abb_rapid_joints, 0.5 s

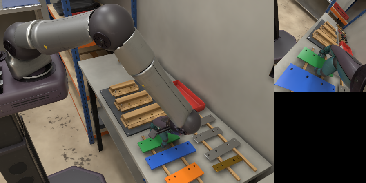R joints 57 72 16 76 13 63 -144, 414 -257 877, 0 4 -100, 3 100 4, 46, tips 15 17 124, 23 78 126, 6 78 125, -10 41 57, -22 41 53. Torso joints 838. Base. Camera 76 -731 1552, 36 71 -61, 89 -46 0
MoveAbsJ [56.6,71.8,16.2,75.7,12.5,63.1,-144.1], vmax, fine, tool0;
g_MoveTo 45.5;
Set_thumb [15.2,17.0,124.2];
Set_index [23.5,77.6,125.7];
Set_middle [5.9,77.5,125.4];
Set_ring [-9.6,40.8,57.4];
Set_little [-21.6,40.9,52.7];
Set_torso [838.0];
Set_base [0.0,0.0,0.0];

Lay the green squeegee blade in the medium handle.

MoveAbsJ [53.4,63.6,20.5,89.2,16.1,58.1,-140.5], vmax, fine, tool0;
g_MoveTo 30.7;
Set_thumb [16.0,31.2,122.1];
Set_index [22.9,71.5,124.4];
Set_middle [6.6,71.1,123.6];
Set_ring [-10.6,41.6,56.7];
Set_little [-21.5,41.8,50.9];
Set_torso [837.2];
